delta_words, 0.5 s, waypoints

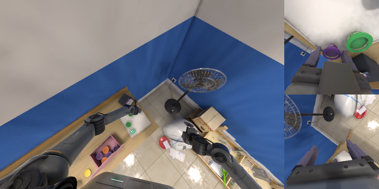R 313 739 45, 7 91 42, -16 42 -89, 94. L -55 1008 266, 5 96 27, -99 0 17, 70. Base. Head 10 66. Camera 1046, 0 91 41, 100 0 0

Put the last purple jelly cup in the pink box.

R right 0 L left 1 tipaway 0 close 19 B500500500 E500500
